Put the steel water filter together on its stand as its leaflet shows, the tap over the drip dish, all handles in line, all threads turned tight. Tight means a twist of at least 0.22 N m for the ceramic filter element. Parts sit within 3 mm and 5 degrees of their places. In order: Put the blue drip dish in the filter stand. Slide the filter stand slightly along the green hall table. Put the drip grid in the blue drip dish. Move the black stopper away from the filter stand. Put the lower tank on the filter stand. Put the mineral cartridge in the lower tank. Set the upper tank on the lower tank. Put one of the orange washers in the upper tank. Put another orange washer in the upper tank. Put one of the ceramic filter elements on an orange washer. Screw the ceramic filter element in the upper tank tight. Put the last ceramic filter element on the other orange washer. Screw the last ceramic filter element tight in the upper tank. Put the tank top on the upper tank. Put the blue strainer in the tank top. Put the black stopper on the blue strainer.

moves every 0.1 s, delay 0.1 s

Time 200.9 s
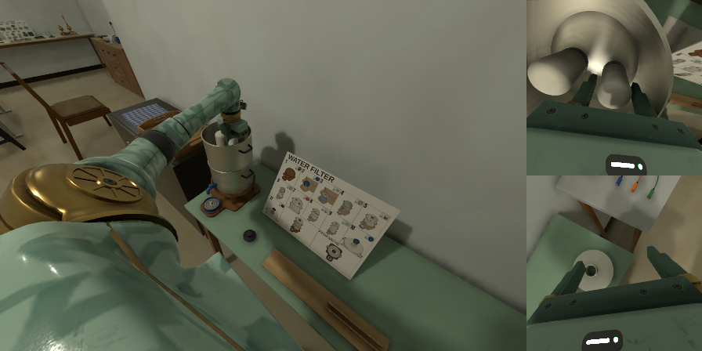C544 R646622199560580503505500400110e571595140 L464614400500600499582500442059e429568338 E542544

E355501
E342501
E338501
E343501
E355501
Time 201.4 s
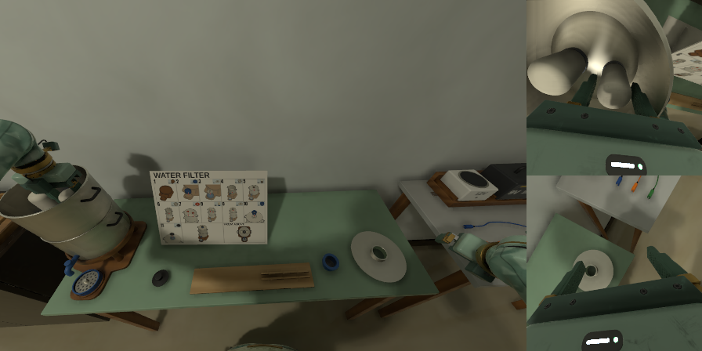C544 R624622312540580545575500434110e613595217 L353614323501600499598500518059e373568254 E496545

E376501
E403500
E436500
hold
hold
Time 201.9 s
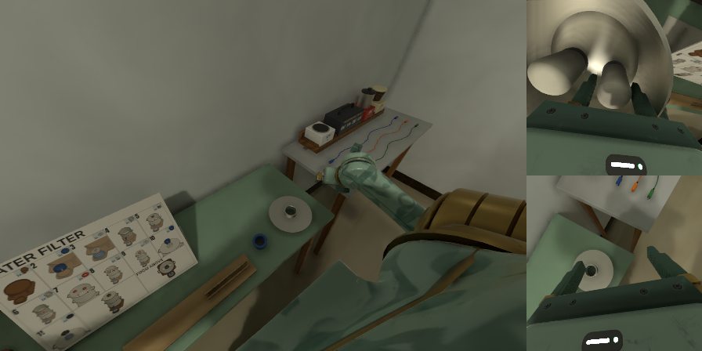C545 R560622366509580560599500485110e602595281 L326614229501600500573500568059e380568181 E464545

hold
hold
hold
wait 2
L500493499
L500486500
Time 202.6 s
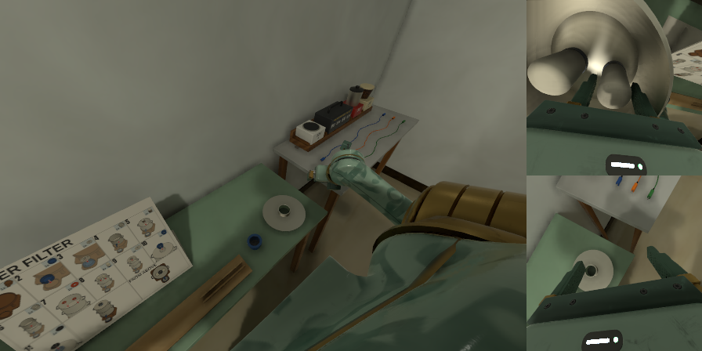C545 R556622368507580560599500488110e600595284 L326614223501600500571500570059e381568178 E462545

L500480500
L501478500
L501477499
L501477499
L501475500
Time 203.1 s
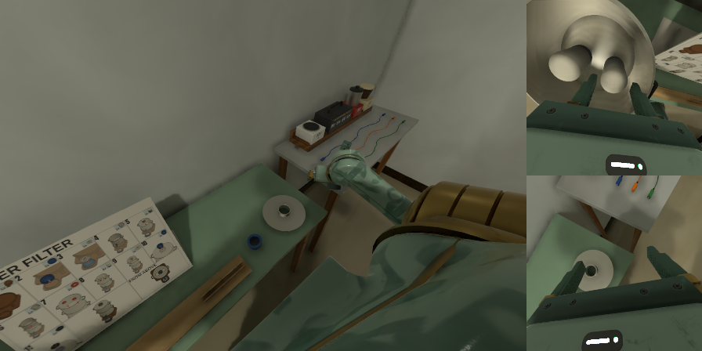C545 R556622368507580560599500488110e600595284 L326603223501600500571500570059e379564177 E462545

L503476503501501501500
L510481513503503506500e501499493
L520487525505505512500e505507487
L531492537508506517500
L538496545510508520500
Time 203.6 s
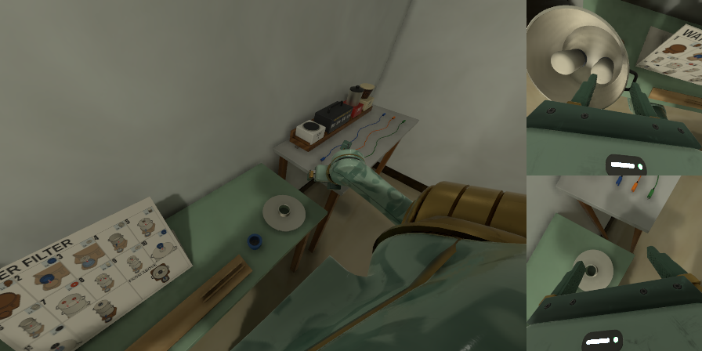C545 R556621368508580560599500488110e600595284 L332593231488599505574505567059e379561174 E462545

L540506547510508519500
L540516546511508516505e512530503
L540523545511508513500e515537509
L541526543510508510509e517538513
L543529543509508507500e517536516
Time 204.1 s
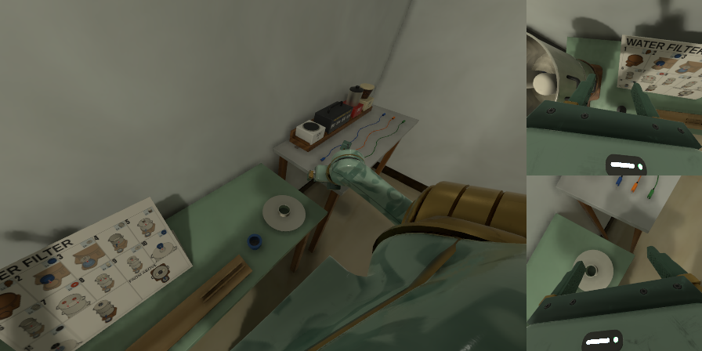C545 R556622368508580560599500487110e600595284 L353600255461588527580518558069e385574173 E462545

L545529542508509504504e518534519
L546529540506509501500e519532521
L548530538505509499504e520529522
L549530538504510498500e521526523
L550529537503510498504e522523523
